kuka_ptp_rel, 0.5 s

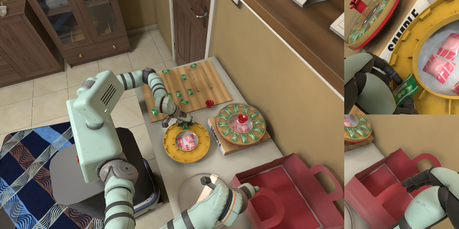R joints 65 130 -35 98 144 -79 26, 448 -484 258, 0 0 -100, 100 0 0, 81, tips 13 -10 103, 18 89 104, 3 90 105. L joints 90 27 -56 113 87 -119 111, 474 -70 43, 0 -1 -100, -92 40 0, 14, tips 15 -20 91, 14 -57 92, 5 -37 55. Torso joints 134. Base. Camera 229 -534 955, 20 51 -84, 90 -43 -5

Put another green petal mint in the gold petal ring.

L: PTP_REL {A1 -0.05, A2 0.21, A3 0.04, A4 0.25, A5 0.10, A6 -0.03, A7 0.05}
L: GRIP(17.6)
L: SET_thumb({thumb_x -0.5, thumb_y 1.4, thumb_z -0.8})
L: SET_index({index_x -0.7, index_y -3.9, index_z -0.7})
L: SET_middle({middle_x 0.0, middle_y 0.0, middle_z 3.5})
